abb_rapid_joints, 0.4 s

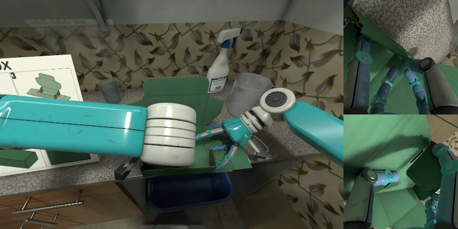R joints 15 16 -20 77 65 -82 -81, 372 -119 20, -14 70 -70, -3 70 71, 72, tips 0 -13 121, 64 0 125, 0 73 124, -63 0 123. L joints 44 12 -83 97 13 -105 6, 365 63 73, 51 28 -81, -16 96 23, 10, tips 0 10 123, 65 0 128, 0 -13 123, -17 0 123. Torso joints 647. Base. Head 0 45. Camera 156 0 384, 71 0 -71, 0 -100 0
T_ROB_R: MoveAbsJ [14.7,15.7,-19.7,77.2,65.4,-81.7,-81.2], vmax, fine, tool0;
T_ROB_R: g_MoveTo 72.4;
T_ROB_R: Set_thumb [0.0,-13.1,120.5];
T_ROB_R: Set_index [64.5,0.0,124.7];
T_ROB_R: Set_middle [0.0,72.8,123.6];
T_ROB_R: Set_ring [-63.0,0.0,122.9];
T_ROB_L: MoveAbsJ [44.5,11.9,-82.8,96.8,13.3,-105.0,5.6], vmax, fine, tool0;
T_ROB_L: g_MoveTo 9.7;
T_ROB_L: Set_thumb [0.0,9.9,123.1];
T_ROB_L: Set_index [65.0,0.0,127.6];
T_ROB_L: Set_middle [0.0,-13.2,123.2];
T_ROB_L: Set_ring [-16.8,0.0,123.0];
Set_torso [646.7];
Set_base [0.0,0.0,0.0];
Set_head [0.1,44.9];

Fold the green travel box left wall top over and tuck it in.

T_ROB_R: MoveAbsJ [14.7,15.5,-19.8,76.4,65.3,-81.4,-81.7], vmax, fine, tool0;
T_ROB_R: g_MoveTo 83.5;
T_ROB_R: Set_thumb [0.0,-23.2,124.1];
T_ROB_R: Set_index [63.5,0.0,124.9];
T_ROB_R: Set_middle [0.0,73.1,123.4];
T_ROB_R: Set_ring [-62.9,0.0,122.5];
T_ROB_L: MoveAbsJ [44.8,12.3,-82.8,97.6,14.0,-105.7,4.6], vmax, fine, tool0;
T_ROB_L: g_MoveTo 10.1;
T_ROB_L: Set_thumb [0.0,9.9,122.5];
T_ROB_L: Set_index [66.4,0.0,126.6];
T_ROB_L: Set_middle [0.0,-13.0,123.2];
T_ROB_L: Set_ring [-16.4,0.0,122.7];
Set_base [-0.1,0.0,0.0];
